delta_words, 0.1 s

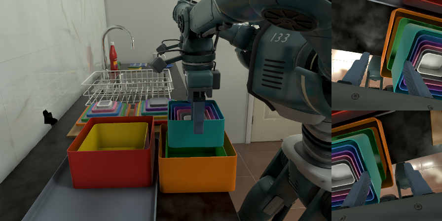R 67 227 777, -1 100 -2, 2 2 100, 60. L 62 226 561, 0 100 2, 1 -2 100, 59. Base. Camera 415, -1 33 94, 100 3 0

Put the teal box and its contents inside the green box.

R right 1 down 1 away 5 tipaway 1 close 2 L right 1 near 5 tipnear 1 close 2 B500500500
